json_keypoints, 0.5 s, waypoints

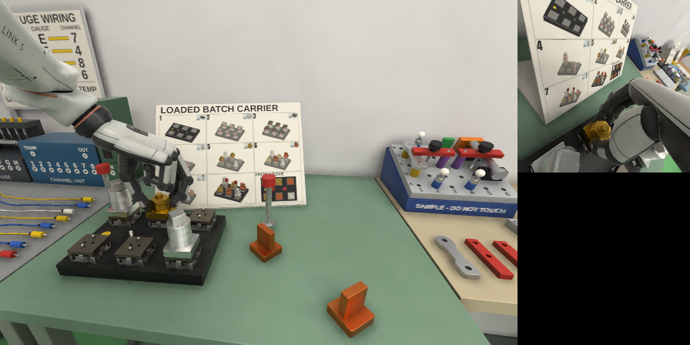R 573 180 908, 0 0 -100, 53 -85 0, 35, tips 21 38 177, 34 95 178, 9 95 178, -14 61 79, -31 60 72. Base. Camera 127 -115 1180, 91 13 -40, 14 -99 -1
{"arm": {"points": [573.5, 179.9, 1028.2, 558.7, 203.1, 908.2, 587.7, 156.3, 908.2], "thumb": [21.4, 38.4, 176.7], "index": [34.3, 94.6, 178.1], "middle": [8.6, 95.0, 177.7], "ring": [-14.1, 61.2, 79.4], "little": [-31.3, 59.7, 72.1]}, "base": [0.0, 0.0, 0.000]}

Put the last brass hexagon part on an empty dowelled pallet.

{"arm": {"points": [573.2, 179.7, 1028.2, 552.8, 210.6, 908.2, 592.7, 148.0, 908.2], "thumb": [21.3, 27.9, 176.7], "index": [33.3, 104.4, 178.1], "middle": [8.6, 103.0, 177.7], "ring": [-14.0, 57.4, 89.3], "little": [-31.1, 56.9, 80.1]}, "base": [-0.3, 0.0, 0.000]}
